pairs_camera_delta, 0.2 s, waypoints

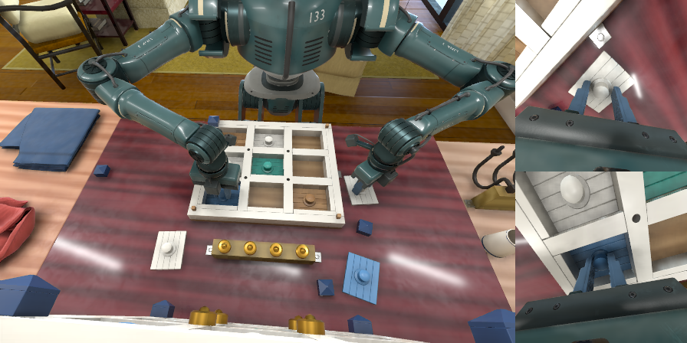R -97 59 632, 2 54 84, 99 12 -10, 23. L 296 42 649, 2 54 84, 85 -46 27, 38. Base. Camera 599, -2 -54 -84

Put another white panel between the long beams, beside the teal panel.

R: position x=+0 y=+0 z=+0 grip=-23 | L: position x=+0 y=+0 z=+0 rotation rx=+0.0 ry=-0.1 rz=-0.2 | base forward=+0 left=+0 turn_left=+0.0
